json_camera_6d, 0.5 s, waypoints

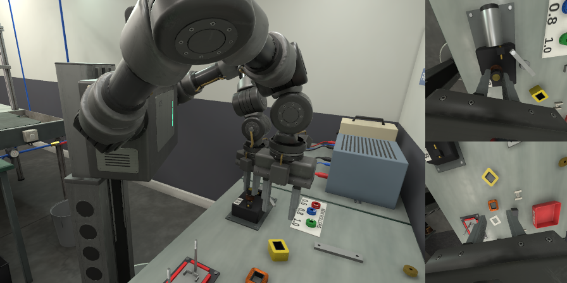R 139 142 507, -3 95 31, 86 18 -47, 44. L 124 155 778, -4 95 30, 62 26 -74, 25. Base. Camera 466, 4 -95 -30
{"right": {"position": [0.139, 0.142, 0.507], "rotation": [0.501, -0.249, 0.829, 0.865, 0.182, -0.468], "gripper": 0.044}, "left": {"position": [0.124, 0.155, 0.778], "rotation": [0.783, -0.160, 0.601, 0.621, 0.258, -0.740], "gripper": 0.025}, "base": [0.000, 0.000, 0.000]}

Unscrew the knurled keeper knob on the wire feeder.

{"right": {"position": [0.140, 0.142, 0.507], "rotation": [0.501, -0.249, 0.829, 0.865, 0.181, -0.468], "gripper": 0.044}, "left": {"position": [0.124, 0.150, 0.776], "rotation": [-0.306, -0.300, 0.904, 0.951, -0.059, 0.302], "gripper": 0.001}, "base": [0.000, 0.000, 0.000]}
